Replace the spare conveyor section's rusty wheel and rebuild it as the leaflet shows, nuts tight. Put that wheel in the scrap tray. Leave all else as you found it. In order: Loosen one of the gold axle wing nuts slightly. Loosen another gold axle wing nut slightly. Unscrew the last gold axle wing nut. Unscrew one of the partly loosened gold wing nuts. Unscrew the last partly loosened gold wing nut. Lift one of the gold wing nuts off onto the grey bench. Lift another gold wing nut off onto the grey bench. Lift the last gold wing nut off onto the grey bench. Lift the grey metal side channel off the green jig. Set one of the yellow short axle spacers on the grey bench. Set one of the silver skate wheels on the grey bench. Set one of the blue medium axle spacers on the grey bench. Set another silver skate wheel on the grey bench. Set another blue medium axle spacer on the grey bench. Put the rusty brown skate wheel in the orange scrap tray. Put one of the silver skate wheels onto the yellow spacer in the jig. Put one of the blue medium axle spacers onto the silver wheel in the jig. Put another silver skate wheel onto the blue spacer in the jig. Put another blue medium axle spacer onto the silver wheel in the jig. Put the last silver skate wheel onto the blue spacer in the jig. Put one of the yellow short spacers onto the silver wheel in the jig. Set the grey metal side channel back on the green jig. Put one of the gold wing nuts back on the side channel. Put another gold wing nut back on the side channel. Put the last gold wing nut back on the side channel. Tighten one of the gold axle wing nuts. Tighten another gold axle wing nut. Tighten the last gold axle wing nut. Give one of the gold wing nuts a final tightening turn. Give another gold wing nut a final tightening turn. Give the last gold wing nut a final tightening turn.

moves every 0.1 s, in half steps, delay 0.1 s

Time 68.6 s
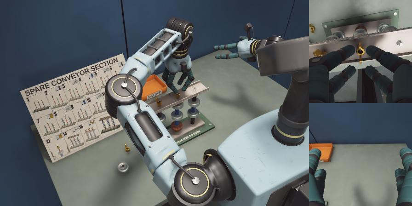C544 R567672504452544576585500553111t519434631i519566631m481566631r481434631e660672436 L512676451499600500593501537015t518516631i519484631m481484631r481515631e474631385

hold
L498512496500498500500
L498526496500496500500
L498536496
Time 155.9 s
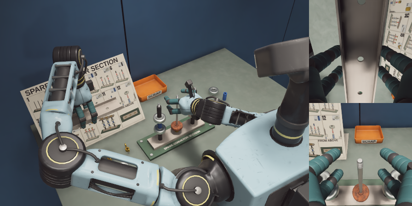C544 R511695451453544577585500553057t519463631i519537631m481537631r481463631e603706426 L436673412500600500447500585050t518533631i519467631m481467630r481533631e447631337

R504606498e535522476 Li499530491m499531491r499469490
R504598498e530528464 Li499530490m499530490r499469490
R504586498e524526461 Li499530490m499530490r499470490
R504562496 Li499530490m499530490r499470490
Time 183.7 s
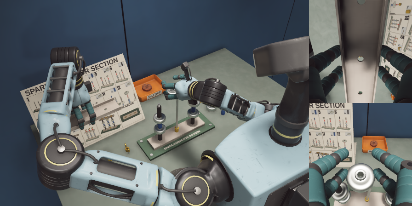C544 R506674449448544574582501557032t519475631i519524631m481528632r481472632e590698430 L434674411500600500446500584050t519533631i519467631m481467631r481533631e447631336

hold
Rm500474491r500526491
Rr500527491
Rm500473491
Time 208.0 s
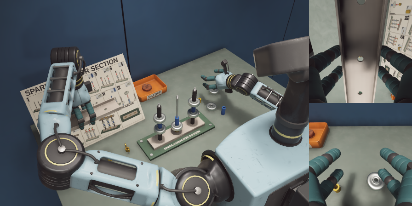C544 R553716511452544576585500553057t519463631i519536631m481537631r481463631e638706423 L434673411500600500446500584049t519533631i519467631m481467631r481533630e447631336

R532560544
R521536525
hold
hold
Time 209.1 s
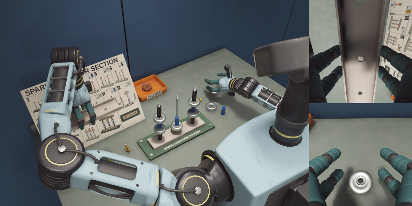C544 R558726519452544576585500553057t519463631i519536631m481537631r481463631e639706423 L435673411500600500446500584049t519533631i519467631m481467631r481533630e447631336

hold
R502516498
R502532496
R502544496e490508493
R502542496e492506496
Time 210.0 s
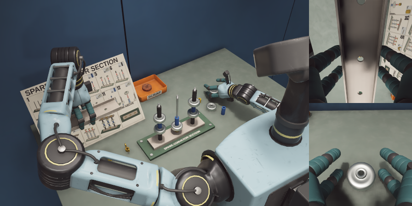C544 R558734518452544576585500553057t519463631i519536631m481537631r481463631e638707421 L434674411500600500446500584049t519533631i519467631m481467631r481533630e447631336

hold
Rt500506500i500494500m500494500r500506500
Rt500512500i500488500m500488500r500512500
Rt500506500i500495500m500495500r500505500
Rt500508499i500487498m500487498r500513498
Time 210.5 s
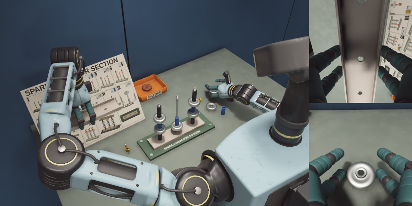C544 R558735518452544576585500553043t519471631i519530631m481531631r481469631e638707421 L434673411500600500446500584049t519533631i519467631m481467631r481533630e447631336

Rt500514495i500476492m500474492r500525492
Rt500524491i500464484m500461484r500539484
Rt500518492i500472486m500463484r500537484
Rt500491504i500515505m500496500r500504500
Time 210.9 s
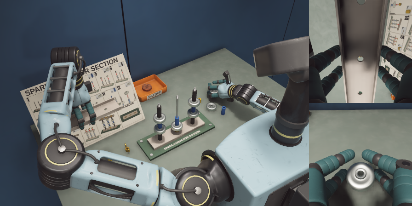C544 R558735518452544576585500553000t519489625i519504623m481528631r481472631e638707421 L434673411500600500446500584049t519533631i519467631m481467631r481533630e447631336

Rm500495500r500505500
Rm500494500
Rm500492500r500508500
Rm500491499r500509499
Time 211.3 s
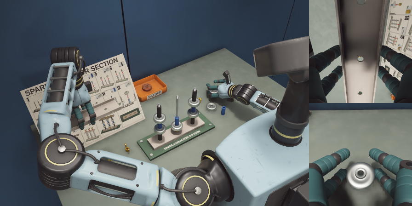C544 R558735518452544576585500553029t519476631i519522630m481530632r481470632e638707421 L435673411500600500446500584049t519533631i519467631m481467631r481533630e447631336

Rm500490499r500510499
Rm500489498r500511498
Rm500488498r500512498
Rr500513498
Rm500487497
R504500500m500486497r500514497
Rm500485496r500515496
Rm500484496r500516496
Rm500484496r500517496
Rm500483495
Rm500482495r500518495
R502486498r500519495
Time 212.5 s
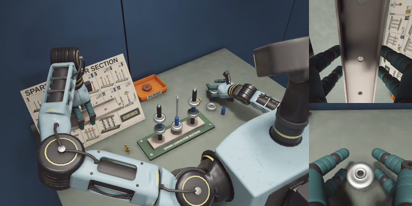C544 R558735519452544576585500553032t519476631i519524631m481528632r481471632e638707421 L434674411500600500446500584049t519533631i519467631m481467631r481533630e447631336

R502464496m500481495r500520494
R497436490r500521494
R487418475m500480494
R474408458m500479494r500522493
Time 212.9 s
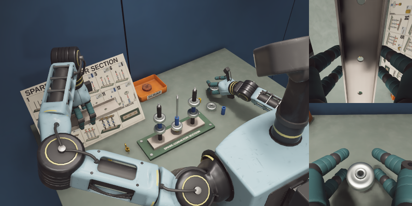C544 R557728518452544576585500553032t519476631i519524631m481528632r481471632e639706422 L435674411500600500446500584049t519533631i519467631m481467631r481533630e447631336

R465404442m500478493r500523493e494498506
R458400431e485500509
R454398427m500477493r500524492e475500513 Li500531490m500531490r500470491
R452396425m500476492e463502516
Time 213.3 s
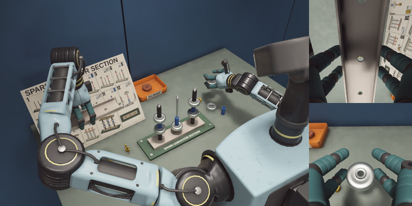C544 R551711508453544576585500553032t519476631i519524631m481528632r481472632e639706423 L434674411500600500446500584049t519533631i519467631m481467631r481533630e447631336

R452396425r500525491e455500521
R454394425m500475492r500526491e444498527
R454396423m500474491e434494530
R454396425m500473491r500527491e424490532
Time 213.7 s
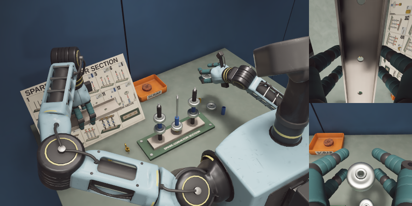C544 R543693495453544576585500553032t519476631i519524631m481529632r481472631e632706426 L434674411500600500446500584049t519533631i519467631m481467631r481533631e447631336

R452398423e416482535
R450406423m500472490r500528490e410478533
R447422417m500471490e406478525
R439450412r500529489e409484511
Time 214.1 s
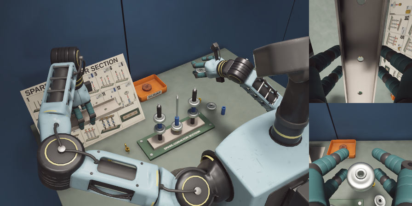C544 R535678483453544576585500553032t519476631i519524631m481529632r481472631e619704431 L434674411500600500446500584049t519533631i519467631m481467631r481533631e447631336

R431478404m500470489e416490495
R426502400m500469489r500530489e421496483
R424514397m500469488e425500476
R429518406m500468488r500531488e431500472
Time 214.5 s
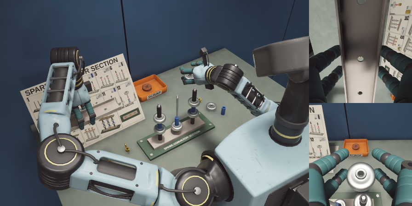C544 R521673465453544576585500553032t519476631i519524631m481528632r481472631e604702431 L434674411500600500446500584049t519533631i519467631m481467631r481533631e447631336

R442516421e443498475
R461510446m500467487r500532488
R482506469m500466487r500533487
Rm500466486
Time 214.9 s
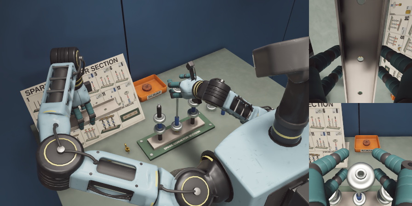C544 R511676452453544577585500553032t519476631i519524631m481528632r481472631e593702427 L434674411500600500446500584049t519533631i519467631m481467631r481533631e447631336

R504500496498500500500m500465486r500534487
hold
Rm500464485r500535486
hold
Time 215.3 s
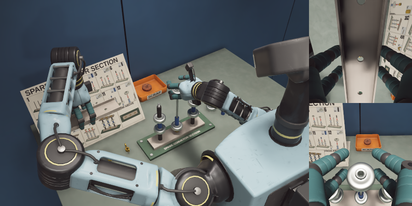C544 R511676452453544576585500553032t519476631i519524631m481528632r481472631e592702426 L434674411500600500446500584049t519533631i519467631m481467631r481533631e447631336

Rm500463484r500536485
R502502500
R502504500m500462484r500537485
R502506502m500461483r500537484
R504506500r500538484
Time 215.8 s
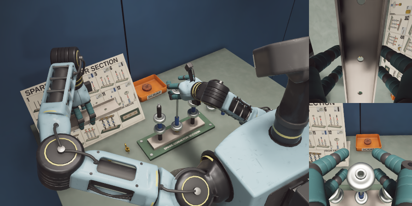C544 R511676452453544576585500553032t519476631i519524631m481528632r481472631e592702426 L434674411500600500446500584049t519533631i519467631m481467631r481533631e447631336

R504506500m500461482
R504508498m500460482r500539483
R504510498
R504510498m500459481
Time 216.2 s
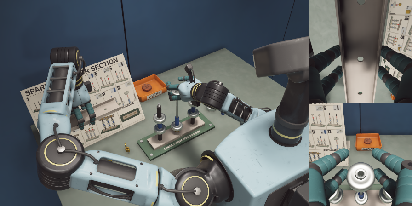C544 R510678452453544576585500553032t519476631i519524631m481528632r481472631e593703426 L434674411500600500446500584049t519533631i519467631m481467631r481533631e447631336

R504510498r500540482
R504512498
R504512498
R504512500
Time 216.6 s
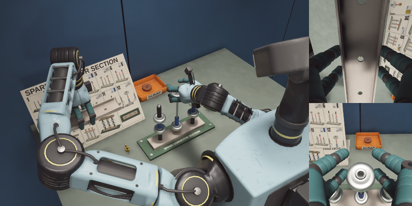C544 R510680452453544576585500553032t519476631i519524631m481528632r481472631e594704425 L434674411500600500446500584049t519533631i519467631m481467631r481533631e447631336

R502510500
R502512498
R502512498
R504512500
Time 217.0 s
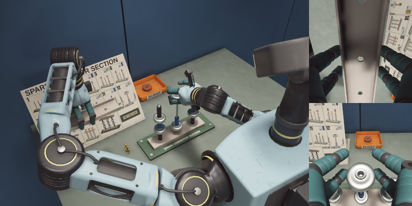C544 R510682452453544576585500553032t519476631i519524631m481528632r481472631e595705425 L434673411500600500446500584049t519533631i519467631m481467631r481533631e447631336

hold
R502498500
hold
hold
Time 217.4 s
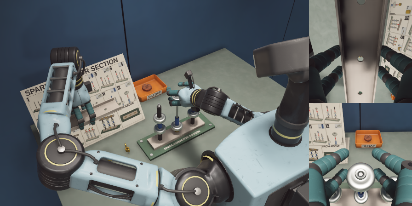C544 R510684452453544576585500553032t519476631i519524631m481528632r481472631e596705424 L434674411500600500446500584049t519533631i519467631m481467631r481533631e447631336

hold
hold
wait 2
R504502500502500502500
R504504500504500502500
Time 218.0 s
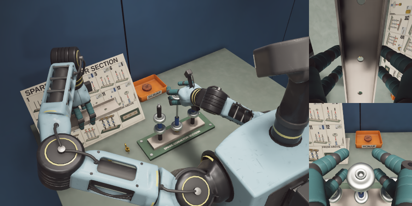C544 R510683452453544576585500553032t519476631i519524631m481528632r481472631e596705424 L434673411500600500446500584049t519533631i519467631m481467631r481533631e447631336

R504506500
Li501531490m501531490r501471492
hold
hold
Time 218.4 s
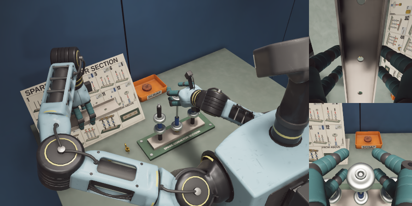C544 R511684452452543577585500553032t519476631i519524631m481528632r481472631e597706424 L434673411500600500446500584049t519533631i519467631m481467631r481533631e447631336

R502522500 Li501531490m501531490r501470491
R502546498
R502570498
R502582500e541520486
R502586498e541516488
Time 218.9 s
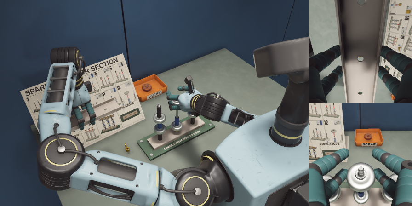C544 R510690452453543577585500553032t519476631i519524631m481528632r481473631e600708422 L434673411500600500446500584049t519533631i519467631m481467631r481533631e447631336

R504582500e537514490
R502562498
R504542500
R502520498
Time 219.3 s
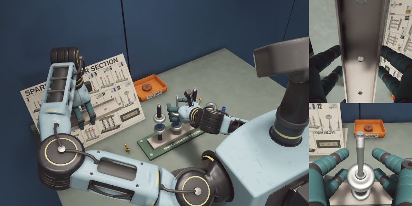C544 R510705452453543577585499553032t519476631i519524631m481528632r481473631e607711420 L434674411500600500446500584049t519533631i519467631m481467631r481533631e447631336

hold
hold
hold
Rt500493500i500507500m500465484r500535484
Rt500487500i500513500m500471488r500529488 Li501531490m501531490r501470491
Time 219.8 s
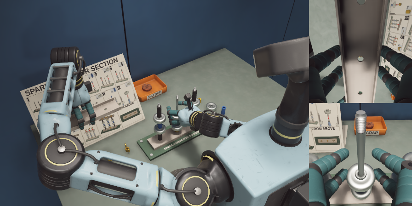C544 R510708452452543577585500553032t519476631i519524631m481528632r481473631e608711420 L434674411500600500446500584049t519533631i519467631m481467631r481533631e447631336

Rm500472488r500527488 Li501531490m501531490r501470491
Rm500473489r500525489 Li501531490m501531490r501470491
Rm500475490r500524490 Li501531490m501531490r501470491
Rm500476491r500522492 Li501531490m501531490r501470491
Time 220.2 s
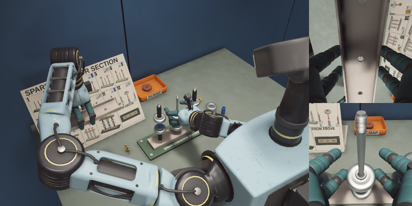C544 R510708452452543577585500553056t519464631i519536631m481529631r481472630e608711420 L434674411500600500446500584049t519533631i519467631m481467631r481533631e447631336

Rm500478492r500521493 Li501531490m501531490r501470491
Rm500479493r500519494 Li501531490m501531490r501470491
Rm500481493r500518494 Li501531490m501531490r501470491
Rm500482494r500516495 Li501531490m501531490r501470491
Rm500483495r500515496 Li501531490m501531490r501470491
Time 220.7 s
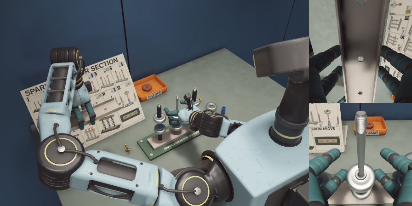C544 R510707452452543577585500553058t519463631i519537631m481529630r481472630e608711420 L434674411500600500446500584049t519533631i519467631m481467631r481533631e447631336

Rm500485496r500513497 Li501531490m501531490r501470492
Rm500486497r500512497 Li501531490m501531490r501470492
Rm500488497r500510498 Li501531490m501531490r501470491
Rm500489498r500509498 Li501531490m501531490r501470491
Rm500491498r500507499 Li501531490m501531490r501470491
Rm500492499r500506499 Li501531490m501531490r501470491
Rm500494500r500504500 Li501530490m501530490r501470491
Rm500495500r500503500 Li501530490m501530490r501470491
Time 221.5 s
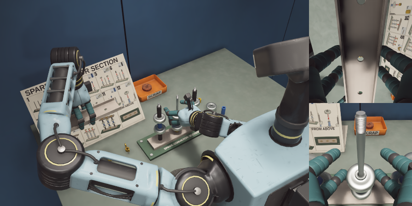C544 R510707452452543577585500553058t519463631i519537631m481529630r481471630e608711420 L434674411500600500446500584049t519533631i519467631m481467631r481533631e447631336

Rm500496500r500502500 Li501530490m501530490r501471491
Rm500498500r500501500 Li501530490m501530490r501471491
Rm500499500r500499500 Li501530490m501530490r501470491
Rm500500501r500498500 Li501531490m501530490r501470491
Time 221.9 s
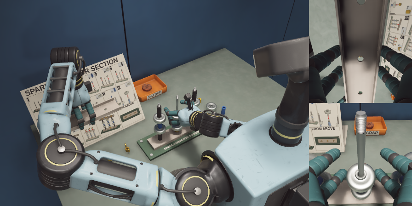C544 R510707452452543577585500553058t519463631i519537631m481530631r481470631e608711420 L434674411500600500446500584049t519533631i519467631m481467631r481533631e447631336

Rm500501500r500497500 Li501531490m501530490r501470491
Rm500502500r500495500 Li501531490m501530490r502470491
Rm500503500r500495501 Li501530490m501530490r502470491
R504496498m500504500 Li502530490m502530490r502470491
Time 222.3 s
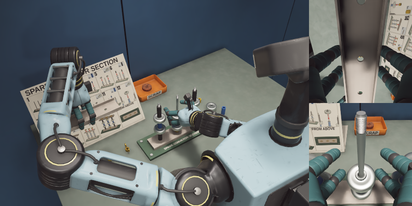C544 R510707452452543577585500553058t519463631i519537631m481532631r481467631e608711420 L434674411500600500446500584049t519533631i519467631m481467631r481533631e447631336

R504486500m500505500r500497500 Li502530490m502530490r502470491
R504476500 Li502530490m502530490r502470491
R504468500r500499500 Li502530490m502530490r502470491
R504466498 Li502531490m502530490r502470491
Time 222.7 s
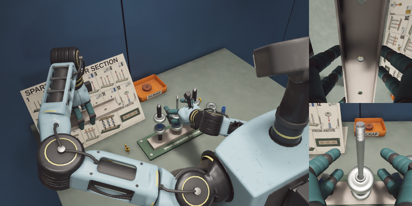C544 R510705452452543577585500553058t519463631i519537631m481536631r481463631e607711420 L434674411500600500446500584049t519533631i519467631m481467631r481533631e447631336

R502474498 Li502531490m502530490r502470491
R502486498 Li502530490m502530490r502470491
Li502530490m502530490r502470491
Li502530490m502530490r502470491
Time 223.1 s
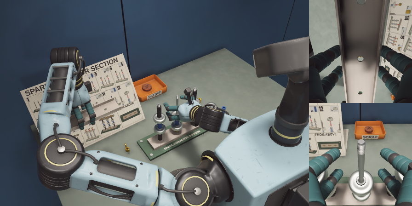C544 R510701452452543577585500553058t519463631i519537631m481537631r481463631e605710420 L434674411500600500446500584049t519533631i519467631m481467631r481533631e447631336

Li502530490m502530490r502470491
R504494498t500506500i500494500m500494500r500506500 Li502531490m502530490r502470491
R504474498t500512500i500488500m500488500r500512500e489492509 Li502531490m502530490r502470491
R504448500t500512500i500488500m500488500r500512500e477486515 Li502530490m502530490r502470491
R502420500t500503500i500496500m500496500r500504500e463478520 Li502530490m502530490r502470491
R502402500t500511497i500482496m500482495r500518495e451472519 Li502530490m502530490r502470491
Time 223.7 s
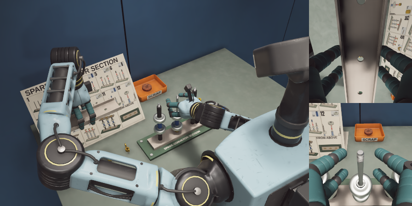C544 R511698452452543577585500553040t519473631i519529631m481528631r481471631e604709422 L434674411500600500446500584049t519533631i519467631m481467631r481533631e447631336

R504396500t500503499i500496499m500495499r500505499e445468519 Li502530490m502530490r502470491
R508402502t500513496i500483495m500482494r500518494e449468519 Li502531490m502530490r502470491
R519424515t500498502i500504502m500504502r500496502e473474520 Li502531490m502530490r502470491
R534446534t500497502 Li502530490m502530490r502470491
